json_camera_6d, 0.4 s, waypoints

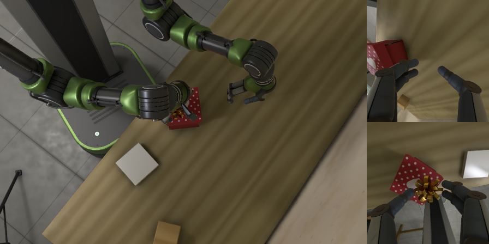R -24 -40 1176, -1 25 97, -71 68 -19, 55, tips 0 -36 145, 12 35 146, -12 36 147. L 179 -74 1250, -39 36 85, 92 19 34, 38, tips 0 29 145, 12 -27 146, -12 -27 146. Base. Camera 1281, 1 -25 -97
{"right": {"position": [-0.024, -0.040, 1.176], "rotation": [0.702, 0.692, -0.172, -0.713, 0.677, -0.186], "gripper": 0.055, "thumb": [0.000, -0.036, 0.145], "index": [0.012, 0.035, 0.146], "middle": [-0.012, 0.036, 0.147]}, "left": {"position": [0.179, -0.074, 1.250], "rotation": [0.042, -0.914, 0.403, 0.918, 0.194, 0.345], "gripper": 0.038, "thumb": [0.000, 0.029, 0.145], "index": [0.012, -0.027, 0.146], "middle": [-0.012, -0.027, 0.146]}, "base": [0.000, 0.000, 0.000]}

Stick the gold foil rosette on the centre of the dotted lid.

{"right": {"position": [0.000, -0.063, 1.197], "rotation": [0.783, 0.602, -0.153, -0.621, 0.756, -0.204], "gripper": 0.040, "thumb": [0.000, -0.032, 0.145], "index": [0.012, 0.033, 0.146], "middle": [-0.012, 0.033, 0.147]}, "left": {"position": [0.179, -0.074, 1.250], "rotation": [0.042, -0.914, 0.403, 0.918, 0.194, 0.345], "gripper": 0.038, "thumb": [0.000, 0.029, 0.145], "index": [0.012, -0.026, 0.146], "middle": [-0.012, -0.026, 0.146]}, "base": [0.000, 0.000, 0.000]}
